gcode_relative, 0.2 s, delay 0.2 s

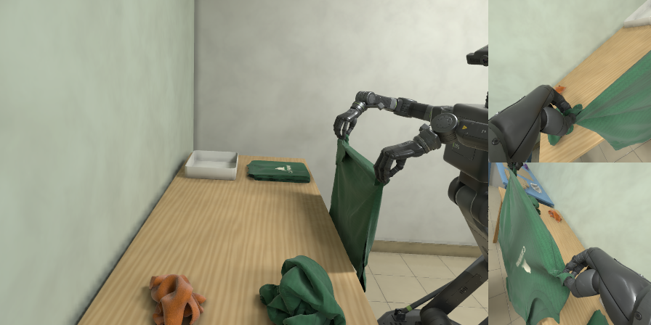R 453 -278 324, 16 13 -98, 75 63 21, 0, tips 18 46 122, 24 60 125, 4 61 126, -13 54 122, -28 56 109. L 453 291 323, 21 -2 -98, -97 9 -21, 0, tips 17 -46 121, 16 -59 125, 4 -58 125, -12 -52 122, -28 -54 110. Base. Camera 859 1379 678, 3 -96 -29, -100 -4 5

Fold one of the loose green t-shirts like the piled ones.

T1 G91 G1 X-1.9 Y0.0 Z0.8
T2 G91 G1 X-2.2 Y0.3 Z0.9
M100 (base) 4.3 0.0 0.0
